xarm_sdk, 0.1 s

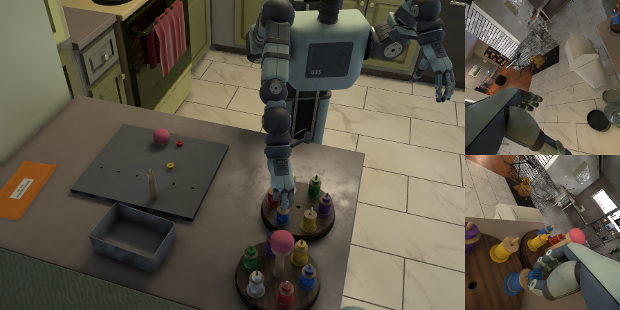R 644 -235 100, 4 1 -100, 100 0 4, 15, tips 13 25 105, 20 53 105, 5 53 105, -8 36 48. L 446 168 280, 0 0 -100, -96 -29 0, 81, tips 13 10 103, 18 -89 104, 3 -89 105, -11 -90 102. Base. Camera 1383 -436 910, -75 7 -66, 9 100 0
right.set_servo_cartesian([644.4, -235.1, 99.7, 177.9, -0.3, 89.8])
right.set_gripper_position(158)
right.move_thumb(13.3, 25.1, 104.5)
right.move_index(19.9, 52.6, 105.4)
right.move_middle(5.0, 52.7, 104.6)
right.move_ring(-8.2, 35.6, 48.2)
left.set_servo_cartesian([446.3, 168.0, 280.3, 180.0, -0.2, -73.0])
left.set_gripper_position(850)
left.move_thumb(12.6, 10.3, 103.3)
left.move_index(17.7, -89.0, 104.3)
left.move_middle(3.4, -89.5, 105.3)
left.move_ring(-10.6, -90.1, 102.1)
base.move(0.0, 0.0, 0.0)

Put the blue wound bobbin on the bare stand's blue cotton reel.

right.set_servo_cartesian([644.7, -235.0, 87.9, 177.9, -0.3, 89.7])
right.set_gripper_position(4)
right.move_thumb(14.6, 32.6, 102.5)
right.move_index(19.0, 47.5, 103.8)
right.move_middle(4.7, 49.5, 103.2)
right.move_ring(-8.2, 35.8, 47.9)
left.set_servo_cartesian([446.4, 168.0, 280.3, 180.0, -0.2, -73.0])
base.move(0.1, 0.0, 0.0)
